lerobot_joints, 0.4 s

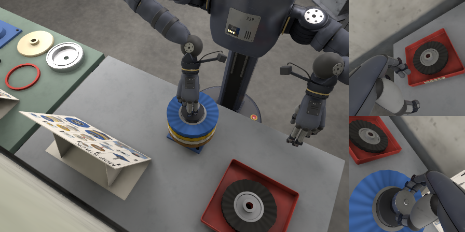R joints 121 29 -117 121 70 -54 78, 478 -30 208, -1 0 -100, 92 40 0, 43, tips 14 17 125, 24 75 125, 6 74 126, -10 42 56, -22 42 51. L joints 75 74 -51 131 68 -96 63, 451 310 271, 0 0 -100, -98 -22 0, 57, tips 15 -11 124, 24 -82 125, 6 -83 126, -10 -40 66, -21 -40 59. Torso joints 667. Base. Camera 948 176 994, -44 -27 -86, -48 88 -3
{"right_j1.pos": 121.0, "right_j2.pos": 29.2, "right_j3.pos": -116.7, "right_j4.pos": 121.1, "right_j5.pos": 69.9, "right_j6.pos": -53.8, "right_j7.pos": 78.1, "right_grip.pos": 45, "right_thumb_x.pos": 14.2, "right_thumb_y.pos": 16.5, "right_thumb_z.pos": 124.5, "right_index_x.pos": 24.1, "right_index_y.pos": 74.7, "right_index_z.pos": 125.2, "right_middle_x.pos": 5.6, "right_middle_y.pos": 74.0, "right_middle_z.pos": 125.6, "right_ring_x.pos": -10.0, "right_ring_y.pos": 42.4, "right_ring_z.pos": 56.0, "right_little_x.pos": -21.7, "right_little_y.pos": 41.9, "right_little_z.pos": 51.2, "left_j1.pos": 75.1, "left_j2.pos": 73.8, "left_j3.pos": -51.5, "left_j4.pos": 131.1, "left_j5.pos": 68.4, "left_j6.pos": -95.7, "left_j7.pos": 62.6, "left_grip.pos": 59, "left_thumb_x.pos": 15.1, "left_thumb_y.pos": -10.8, "left_thumb_z.pos": 124.4, "left_index_x.pos": 24.0, "left_index_y.pos": -82.4, "left_index_z.pos": 125.4, "left_middle_x.pos": 6.3, "left_middle_y.pos": -82.8, "left_middle_z.pos": 125.6, "left_ring_x.pos": -10.3, "left_ring_y.pos": -40.2, "left_ring_z.pos": 65.6, "left_little_x.pos": -21.3, "left_little_y.pos": -39.6, "left_little_z.pos": 59.2, "t1.pos": 667.1, "forward.pos": 0.0, "left.pos": 0.0, "turn_left.pos": 0.0}

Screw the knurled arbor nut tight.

{"right_j1.pos": 121.1, "right_j2.pos": 12.8, "right_j3.pos": -114.3, "right_j4.pos": 113.8, "right_j5.pos": 80.3, "right_j6.pos": -83.5, "right_j7.pos": 124.6, "right_grip.pos": 30, "right_thumb_x.pos": 17.8, "right_thumb_y.pos": 51.0, "right_thumb_z.pos": 114.4, "right_index_x.pos": 21.9, "right_index_y.pos": 56.2, "right_index_z.pos": 120.5, "right_middle_x.pos": 5.2, "right_middle_y.pos": 54.3, "right_middle_z.pos": 118.5, "right_ring_x.pos": -10.1, "right_ring_y.pos": 42.7, "right_ring_z.pos": 55.6, "right_little_x.pos": -21.4, "right_little_y.pos": 41.9, "right_little_z.pos": 51.2, "left_j1.pos": 75.2, "left_j2.pos": 73.7, "left_j3.pos": -51.4, "left_j4.pos": 131.0, "left_j5.pos": 68.5, "left_j6.pos": -95.7, "left_j7.pos": 62.6, "left_grip.pos": 59, "left_thumb_x.pos": 15.2, "left_thumb_y.pos": -10.3, "left_thumb_z.pos": 124.3, "left_index_x.pos": 24.0, "left_index_y.pos": -82.2, "left_index_z.pos": 125.4, "left_middle_x.pos": 6.3, "left_middle_y.pos": -83.7, "left_middle_z.pos": 125.6, "left_ring_x.pos": -10.4, "left_ring_y.pos": -40.2, "left_ring_z.pos": 65.6, "left_little_x.pos": -21.0, "left_little_y.pos": -39.6, "left_little_z.pos": 59.3, "t1.pos": 666.6, "forward.pos": 0.0, "left.pos": 0.1, "turn_left.pos": 0.0}
